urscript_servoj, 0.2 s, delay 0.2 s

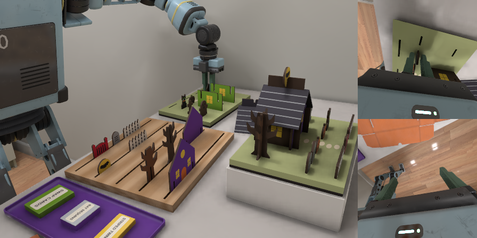R joints 68 102 -48 119 -81 90 -160, 310 -507 1057, 0 0 -100, 0 -100 0, 110. L joints 84 95 -99 95 90 -58 95, 296 619 844, 0 -1 -100, 100 10 0, 18. Torso joints 475. Base. Camera 1026 -334 1235, -63 67 -40, 74 67 -5
servoj([1.1888, 1.7862, -0.8329, 2.0771, -1.4198, 1.5650, -2.8000]) # right
rq_move(0) # right
servoj([1.4710, 1.6648, -1.7204, 1.6511, 1.5739, -1.0209, 1.6504]) # left
rq_move(214) # left
set_torso([0.475])
set_base([0.000, 0.000, 0.0000])

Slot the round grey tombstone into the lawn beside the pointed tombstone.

servoj([1.1885, 1.7880, -0.8349, 2.0770, -1.4195, 1.5628, -2.8016]) # right
servoj([1.4808, 1.6839, -1.6981, 1.6715, 1.5719, -1.0521, 1.6526]) # left
set_base([0.000, 0.000, 0.0001])
